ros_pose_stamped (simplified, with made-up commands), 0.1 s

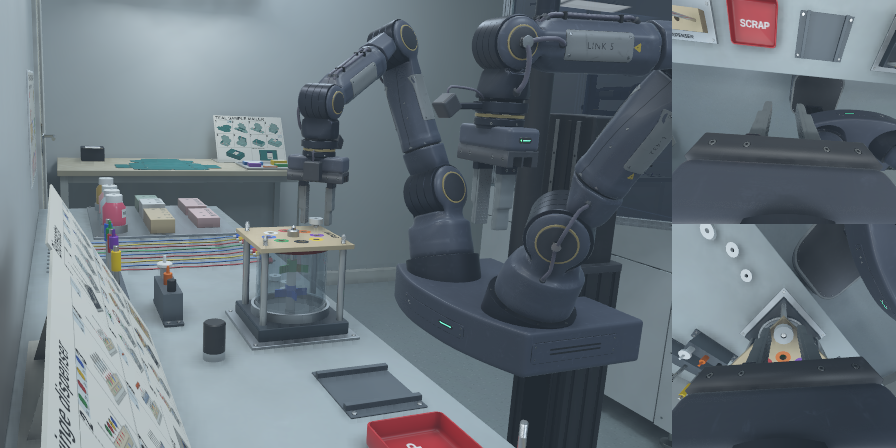R 371 -127 191, 0 0 -100, -78 63 0, 37. L 309 341 280, 0 0 -100, 0 -100 0, 34. Base. Camera 838 1057 432, -39 -90 -19, -92 39 5
right_pose: {position: {x: 0.3711, y: -0.1274, z: 0.1911}, orientation: {x: 0.429, y: -0.903, z: 0.000, w: 0.001}}
right_gripper: {position: 0.0372}
left_pose: {position: {x: 0.3087, y: 0.3405, z: 0.2801}, orientation: {x: 1.000, y: 0.000, z: 0.000, w: 0.000}}
left_gripper: {position: 0.0336}
base: {forward: 0.0000, left: 0.0000, turn_left: 0.000}

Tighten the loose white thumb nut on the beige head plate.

right_pose: {position: {x: 0.3712, y: -0.1276, z: 0.1907}, orientation: {x: 0.591, y: -0.806, z: 0.000, w: 0.002}}
left_pose: {position: {x: 0.3087, y: 0.3403, z: 0.2801}, orientation: {x: 1.000, y: 0.001, z: 0.000, w: 0.000}}
base: {forward: 0.0001, left: 0.0000, turn_left: 0.000}
